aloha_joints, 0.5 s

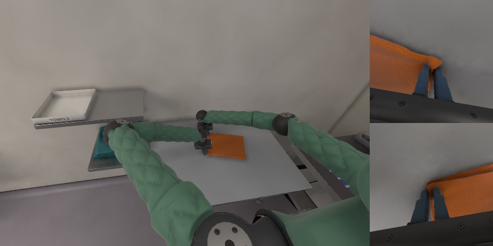R joints 74 4 -102 55 -111 80 70, 930 51 18, 11 -28 -95, -23 -94 25, 11. L joints 81 36 -116 98 74 -41 57, 763 96 18, 15 -29 -94, 23 94 -26, 11. Torso joints 831. Base. Camera 31 334 966, 73 -9 -67, -10 -99 2
[1.422, 0.634, -2.028, 1.714, 1.298, -0.718, 0.990, 0.10, 1.287, 0.075, -1.782, 0.959, -1.946, 1.388, 1.224, 0.10, 0.831, 0.000, 0.000, 0.000]

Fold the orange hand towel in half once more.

[1.403, 0.649, -2.008, 1.704, 1.358, -0.678, 0.926, 0.07, 1.289, 0.052, -1.800, 0.926, -1.949, 1.425, 1.212, 0.07, 0.830, 0.000, 0.000, 0.000]
